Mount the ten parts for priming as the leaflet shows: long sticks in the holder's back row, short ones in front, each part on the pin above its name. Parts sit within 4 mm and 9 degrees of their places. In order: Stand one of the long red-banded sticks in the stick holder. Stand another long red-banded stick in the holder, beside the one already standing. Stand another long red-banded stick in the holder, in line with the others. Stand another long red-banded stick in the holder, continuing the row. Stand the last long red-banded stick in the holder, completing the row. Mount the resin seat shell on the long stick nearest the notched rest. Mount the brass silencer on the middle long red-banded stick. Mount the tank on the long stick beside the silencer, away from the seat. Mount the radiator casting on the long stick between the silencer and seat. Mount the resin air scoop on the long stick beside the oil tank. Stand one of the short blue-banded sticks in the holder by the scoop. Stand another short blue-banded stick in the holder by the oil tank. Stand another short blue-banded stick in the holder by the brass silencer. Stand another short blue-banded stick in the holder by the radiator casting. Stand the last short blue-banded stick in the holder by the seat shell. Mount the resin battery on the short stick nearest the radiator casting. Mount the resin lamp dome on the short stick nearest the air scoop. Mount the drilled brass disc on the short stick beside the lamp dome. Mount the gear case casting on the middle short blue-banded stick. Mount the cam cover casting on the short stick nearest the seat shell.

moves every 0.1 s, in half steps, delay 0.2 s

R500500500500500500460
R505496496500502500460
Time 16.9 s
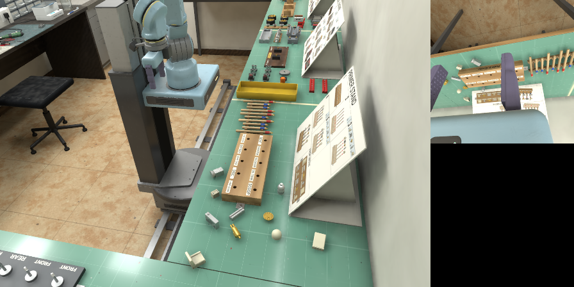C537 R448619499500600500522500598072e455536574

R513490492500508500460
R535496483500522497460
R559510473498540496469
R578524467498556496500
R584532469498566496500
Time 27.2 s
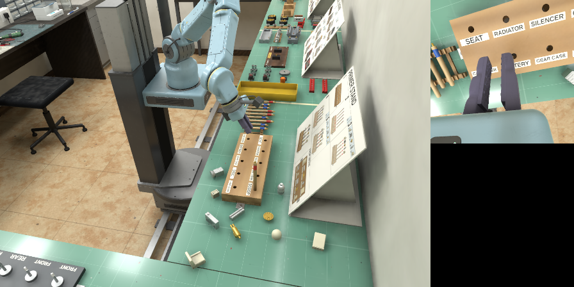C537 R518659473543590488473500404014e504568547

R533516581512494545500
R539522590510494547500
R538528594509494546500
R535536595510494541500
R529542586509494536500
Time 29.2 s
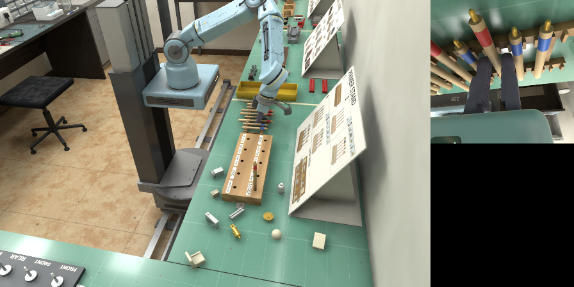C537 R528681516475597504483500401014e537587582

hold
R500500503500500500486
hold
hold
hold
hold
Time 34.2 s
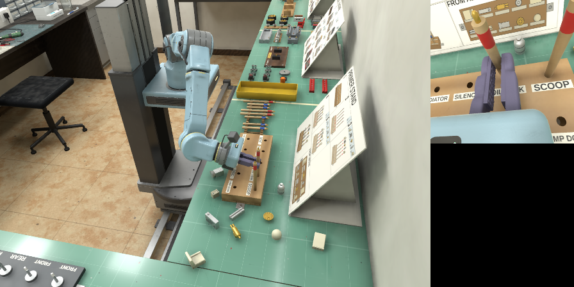C537 R522663436594525478477500403011e477600511

hold
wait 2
R498498499
R494498498
R486496502
R478492506e496490502
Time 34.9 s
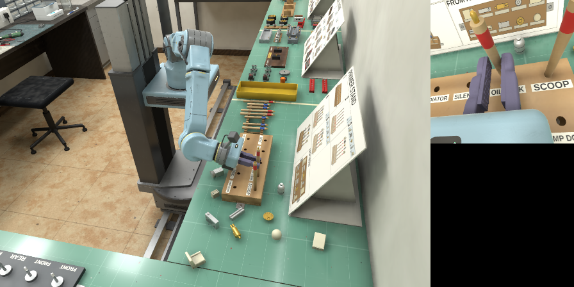C537 R522663435594525478477499403014e477599511

R477488518502500504500
R483482537503498512500
R495476561505498521500
R509474580508498530500
R519480590509498539500
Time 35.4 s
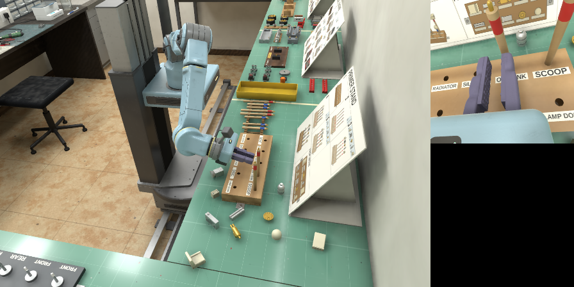C537 R517660440593529478477500403014e477593513

R522484592510498544500
R524488594510498547500
R524494594511500550500
R523500591511500550500
R522502585512498548500
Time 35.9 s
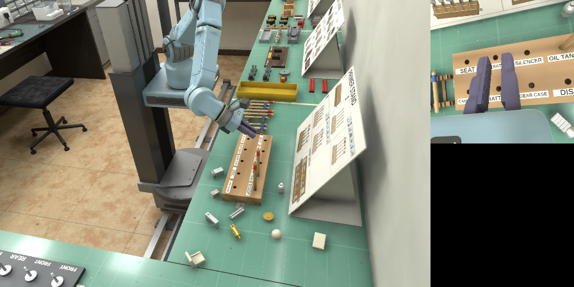C537 R522655464577562483479499402014e490571534

R522506582512498548500
R521508577509498546500
R518510570508498543500e561504576
R518512567508500540500
R522516572508500540500
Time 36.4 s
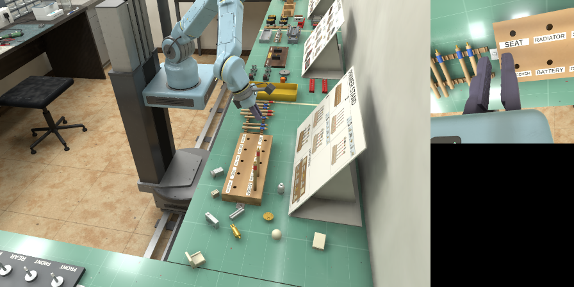C537 R527656487543590491481500402014e505562558

R519518576508498540500
R519526580508498543500
R521534587509498546500
R520542588507498545500
R517550586508500540500
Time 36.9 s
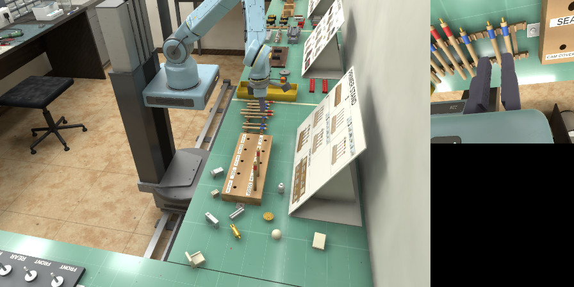C537 R532659505511599498482500402014e521567577

R506548566506500529500
R497540535503500517500
R492524514
R496510505502500501500
hold
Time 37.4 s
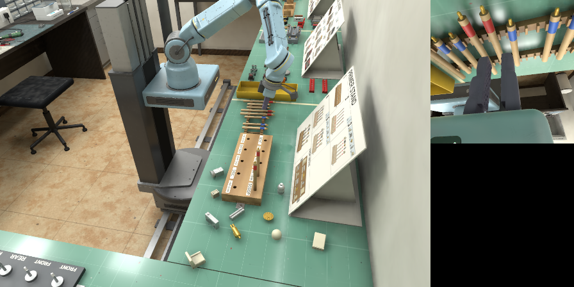C537 R535672526476597504483500402014e534580592

hold
R490514500
R480526503
R480530503
R486526502
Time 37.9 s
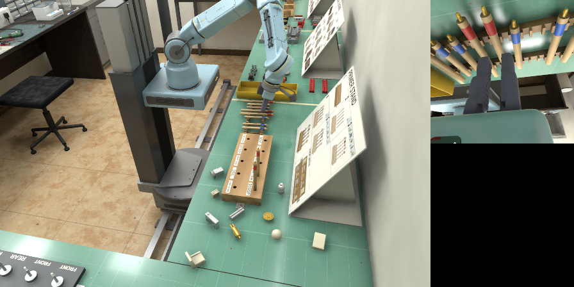C537 R534674527475597504483500402014e534580592

R493520500
R497512500
R500506500
hold
hold
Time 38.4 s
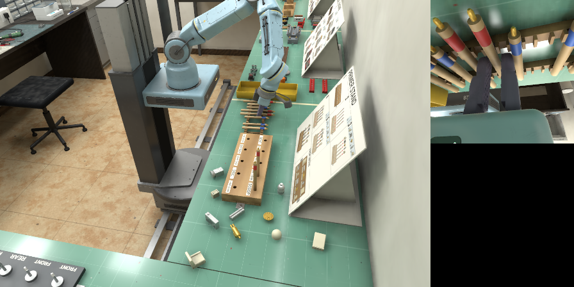C537 R530681527475597505482500402014e536583590

hold
R500500503500500500486
R501500506
hold
hold
hold
